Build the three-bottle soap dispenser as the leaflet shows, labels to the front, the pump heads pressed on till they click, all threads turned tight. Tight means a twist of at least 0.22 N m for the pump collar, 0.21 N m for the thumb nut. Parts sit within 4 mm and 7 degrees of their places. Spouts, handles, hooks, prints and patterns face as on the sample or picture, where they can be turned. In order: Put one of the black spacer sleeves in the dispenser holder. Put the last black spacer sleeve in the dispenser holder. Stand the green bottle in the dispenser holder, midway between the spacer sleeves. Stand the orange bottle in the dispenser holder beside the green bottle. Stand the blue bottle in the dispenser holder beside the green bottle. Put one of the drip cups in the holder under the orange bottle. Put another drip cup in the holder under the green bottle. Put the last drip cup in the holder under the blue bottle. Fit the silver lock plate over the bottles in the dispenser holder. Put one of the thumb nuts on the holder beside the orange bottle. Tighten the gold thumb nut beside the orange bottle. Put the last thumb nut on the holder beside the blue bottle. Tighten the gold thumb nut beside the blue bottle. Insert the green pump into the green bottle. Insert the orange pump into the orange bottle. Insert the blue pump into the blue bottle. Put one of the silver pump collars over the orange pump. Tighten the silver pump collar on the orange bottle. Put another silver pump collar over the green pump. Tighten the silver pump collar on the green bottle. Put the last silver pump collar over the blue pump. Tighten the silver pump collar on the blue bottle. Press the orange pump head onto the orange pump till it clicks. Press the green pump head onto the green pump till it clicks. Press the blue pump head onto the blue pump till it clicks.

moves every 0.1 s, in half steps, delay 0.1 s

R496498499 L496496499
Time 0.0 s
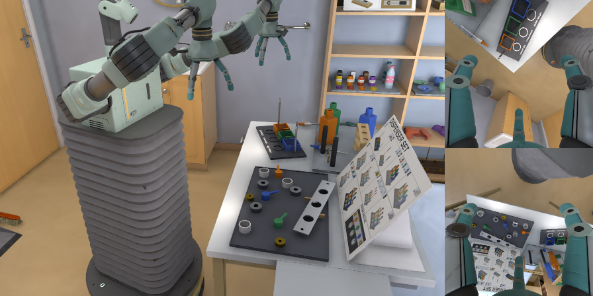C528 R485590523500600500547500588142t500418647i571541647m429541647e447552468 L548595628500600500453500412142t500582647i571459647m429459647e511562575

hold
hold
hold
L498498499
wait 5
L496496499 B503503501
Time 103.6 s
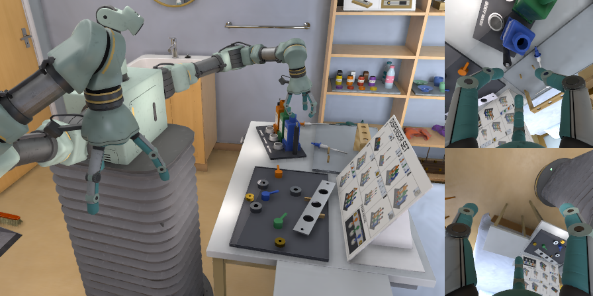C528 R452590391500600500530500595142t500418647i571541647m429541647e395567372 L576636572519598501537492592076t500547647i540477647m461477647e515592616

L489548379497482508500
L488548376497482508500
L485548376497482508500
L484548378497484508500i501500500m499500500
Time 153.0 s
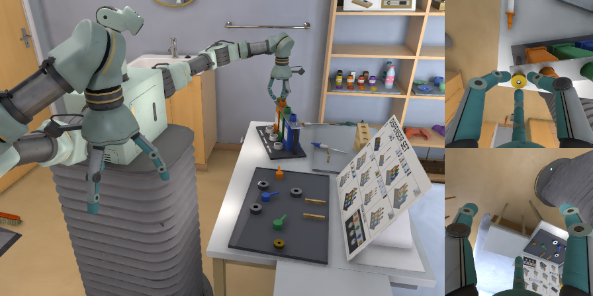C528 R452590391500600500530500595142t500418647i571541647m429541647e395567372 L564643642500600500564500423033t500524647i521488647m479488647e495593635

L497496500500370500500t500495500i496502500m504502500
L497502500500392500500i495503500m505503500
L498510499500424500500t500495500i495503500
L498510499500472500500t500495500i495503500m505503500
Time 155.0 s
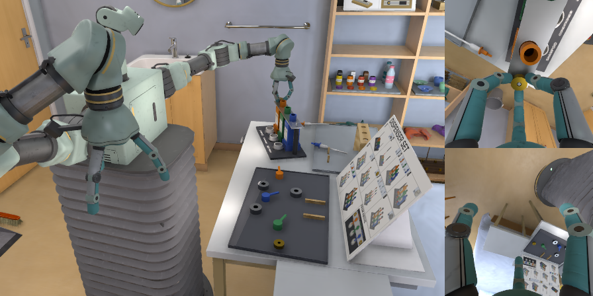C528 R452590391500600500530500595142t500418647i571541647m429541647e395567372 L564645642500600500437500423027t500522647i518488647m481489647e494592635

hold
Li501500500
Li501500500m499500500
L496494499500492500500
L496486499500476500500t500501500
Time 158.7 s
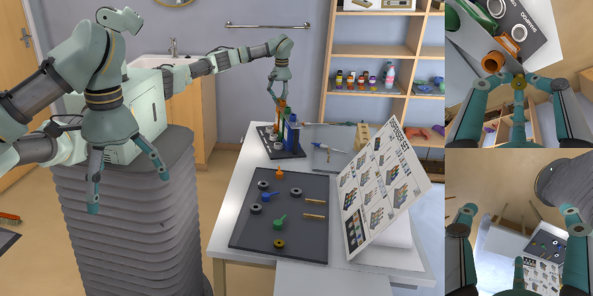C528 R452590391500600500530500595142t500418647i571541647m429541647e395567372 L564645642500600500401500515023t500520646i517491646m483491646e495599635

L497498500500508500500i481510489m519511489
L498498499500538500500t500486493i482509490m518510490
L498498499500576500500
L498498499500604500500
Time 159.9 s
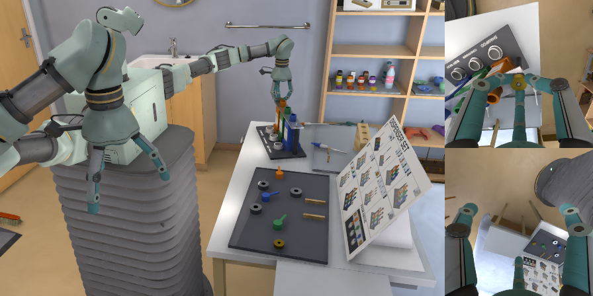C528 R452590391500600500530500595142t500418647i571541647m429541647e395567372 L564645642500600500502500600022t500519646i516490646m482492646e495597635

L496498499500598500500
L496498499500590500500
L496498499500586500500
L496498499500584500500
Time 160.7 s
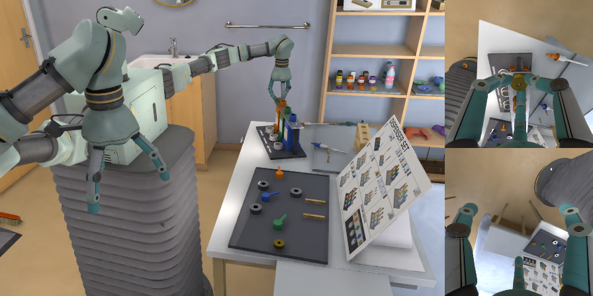C528 R452590391500600500530500595142t500418647i571541647m429541647e395567372 L564645642500600500588500547021t500519646i514488646m482495646e495596635

L496498499500582500500
L494498501500568500500
L494496501500550500500i481522484m530502484
L494496501500536500500
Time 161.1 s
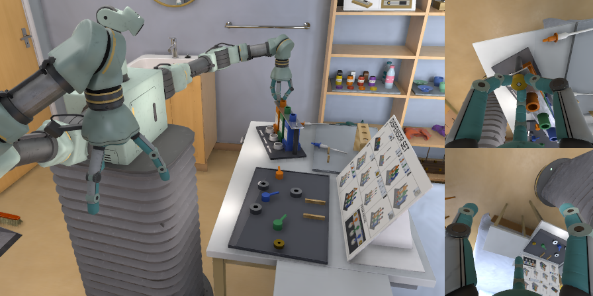C528 R452590391500600500530500595142t500418647i571541647m429541647e395567372 L564645642500600500600500505021t500519646i514488646m482496645e494595635

L494496501500530500500i482524483m531501484
L494498501500530500500
L494496501500530500500t499480489i482525483m531499484
L494496501500530500500
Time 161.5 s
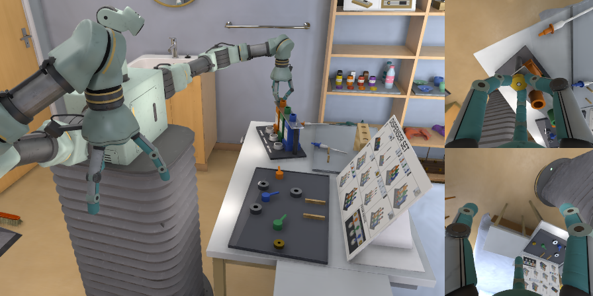C528 R452590391500600500530500595142t500418647i571541647m429541647e395567372 L564645642500600500599500487021t500519646i514488646m482496645e494595635

L497496500500490500500
Lt499480489i481525483m530499484
hold
hold
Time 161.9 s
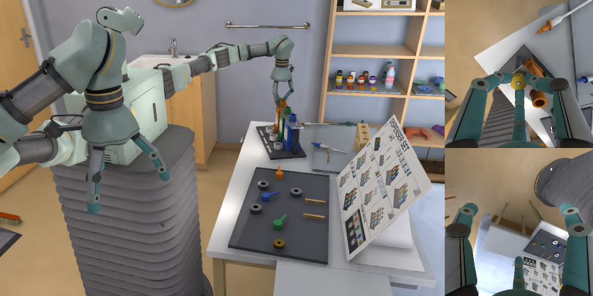C528 R452590391500600500530500595142t500418647i571541647m429541647e395567372 L564645641499600500599501488021t500519646i519491646m485492645e495595635

Li477522483m527502486
L497496505500502500500
L497496505500514500500
L497496505501528498500
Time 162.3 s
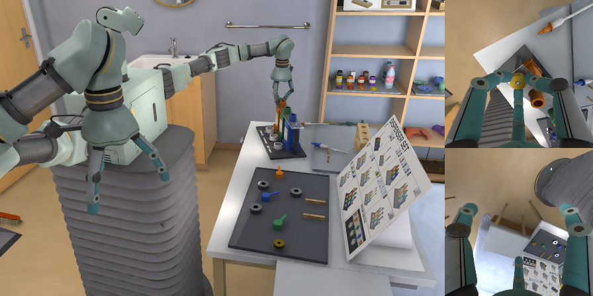C528 R452590391500600500530500595142t500418647i571541647m429541647e395567372 L564645641499600500599501488021t500519645i519491646m486491645e495595635

L497496505501538498500
L497496505500540497500
L497496505498530499500t500481490i476521482m526503486
L497496505500518500500
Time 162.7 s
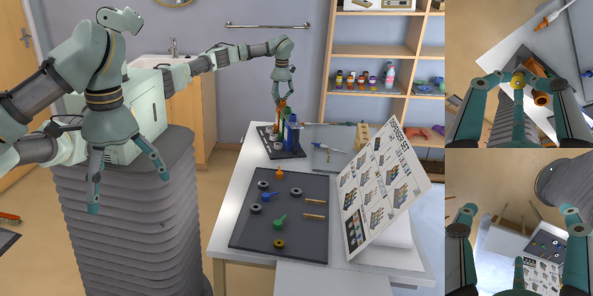C528 R452590391500600500530500595142t500418647i571541647m429541647e395567372 L564645641500600500595500469021t500519645i519491646m486491645e494595635

hold
hold
hold
hold
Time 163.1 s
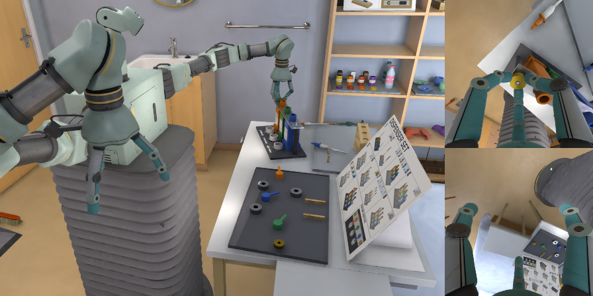C528 R452590391500600500530500595142t500418647i571541647m429541647e395567372 L564645641499600500593501464021t500519646i519491646m486491645e494595635

L498496506500514500500i475520482m525503487
L498496506498528499500
L497496505498540499500
L497496505501540498500
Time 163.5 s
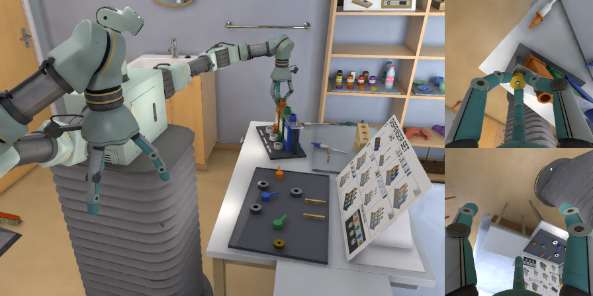C528 R452590391500600500530500595142t500418647i571541647m429541647e395567372 L564645641499600499588500453021t500519645i518490646m485492646e494595635

L497496505501530498500
hold
hold
hold
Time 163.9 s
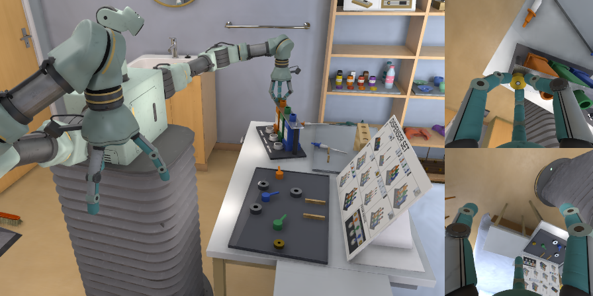C528 R452590391500600500530500595142t500418647i571541647m429541647e395567372 L564645641500600500581500442021t500519646i518489646m485493646e494595635

Li477522482m526500487
hold
L497496505500502500500
L497496505500510500500
L497496505500520500500
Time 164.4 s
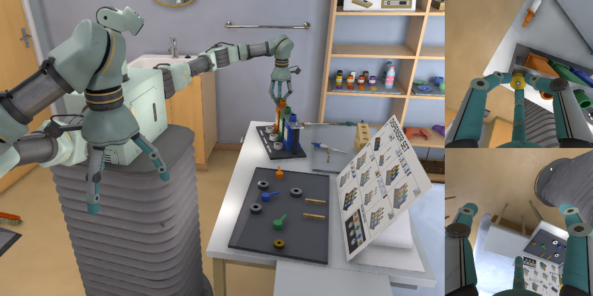C528 R452590391500600500530500595142t500418647i571541647m429541647e395567372 L564645642499600500581500441021t500519646i518489646m485493646e494595635

L497496505500520500500
hold
hold
hold
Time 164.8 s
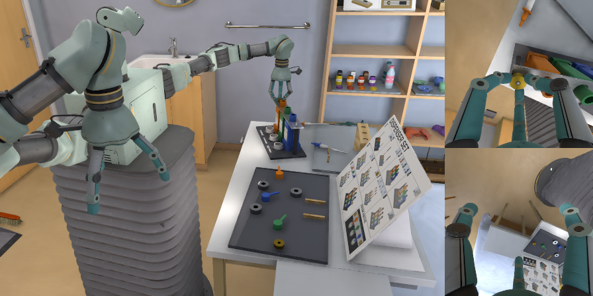C528 R452590391500600500530500595142t500418647i571541647m429541647e395567372 L564645642499600499575500434021t500519646i518489646m485493646e494594635

L498496503501502498500i477523482m525499488
L498496503501506498500
L498496503501516498500
L497496505500520500500
hold
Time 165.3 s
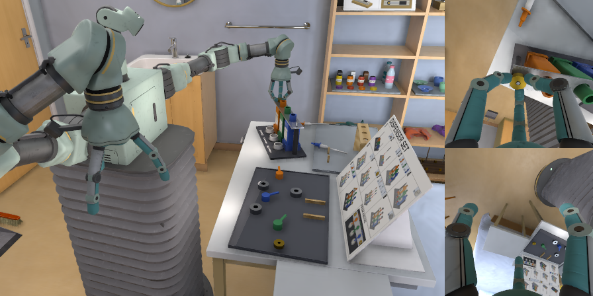C528 R452590391500600500530500595142t500418647i571541647m429541647e395567372 L564645642500600500572500431021t500519646i518489646m485493646e494594635

hold
hold
hold
hold
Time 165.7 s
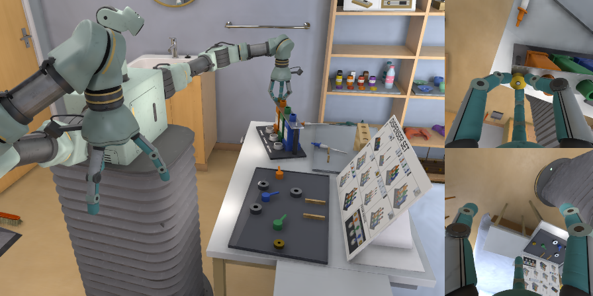C528 R452590391500600500530500595142t500418647i571541647m429541647e395567372 L564645642499600500569500428021t500519646i518489646m485493646e494594635

hold
hold
hold
Li477524481m525498488
hold
hold
hold
hold
hold
Lt501481490m524498489
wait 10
Lt501481490i477525481m523497489
hold
hold
hold
hold
hold
hold
hold
hold
Lt501481490m522497490
hold
hold
hold
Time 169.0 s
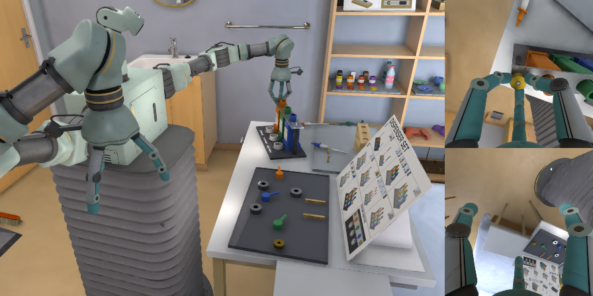C528 R452590391500600500530500595142t500418647i571541647m429541647e395567372 L564645642499600500569500428021t500519646i518490646m485492646e494594635

hold
hold
hold
hold
L497498500500500500500
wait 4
L497498500
Lt501481490m521497491
Lt501481490
Lt501481490
Lt501490495i486511492m510501496
L498496503t500501500i499500500m501500500
Lt500502500i501500500m499499500
Lt500502500i503499500m498498500
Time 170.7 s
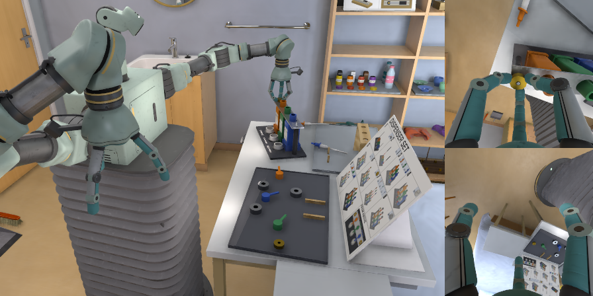C528 R452590391500600500530500595142t500418647i571541647m429541647e395567372 L564645642499600500569500428025t500521646i518488646m483493646e495594635

L497488500501500498500t500502500i503499500m499497500
L497472500
L494456491501490498500i501500500
L489442477500476500500
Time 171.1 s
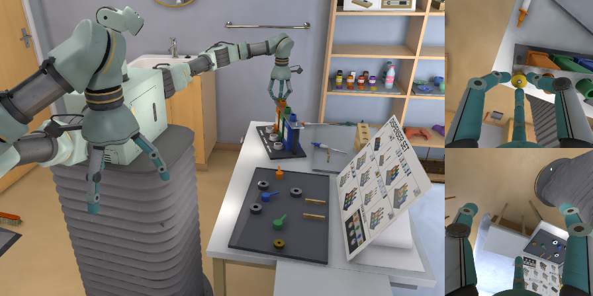C528 R452590391500600500530500595142t500418647i571541647m429541647e395567372 L564642642500600500570500429029t500523646i521487646m482490646e494593635

L483444451500462500500t500505500i504498500m494496500
L474452420500454500500
L466470392500454500500t500505500m494496500
L459486375500458500500
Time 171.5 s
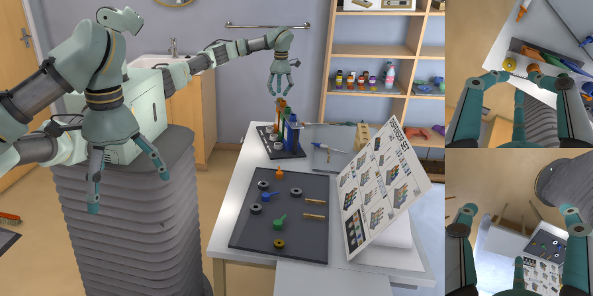C528 R452590391500600500530500595142t500418647i571541647m429541647e395567372 L561634631500600500585500447039t500528646i524486646m476487646e492592636

L455502367500462500500
L456510363499464502500
L456516363497466500500
L456520363497464500500
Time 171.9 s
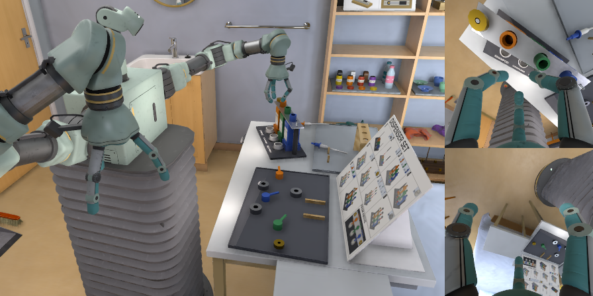C528 R452590391500600500530500595142t500418647i571541647m429541647e395567372 L554635608500600501594500466041t500529646i525486646m475486646e492594637

L456522363497462500500
L457522364500460500500
L460522363500458500500
L461524362500458500500
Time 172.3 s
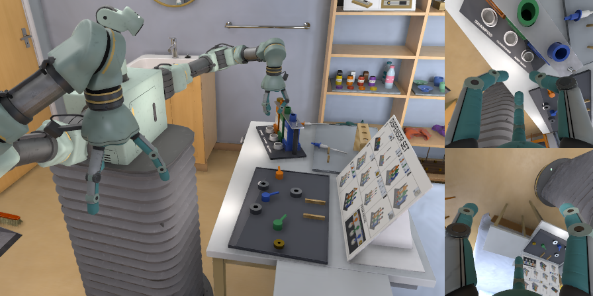C528 R452590391500600500530500595142t500418647i571541647m429541647e395567372 L547639585500600501599500488041t500529646i525486646m475486646e498596633

L463524363497458500500
L466524362497460500500
L469522362497460500500
L471522361500460500500
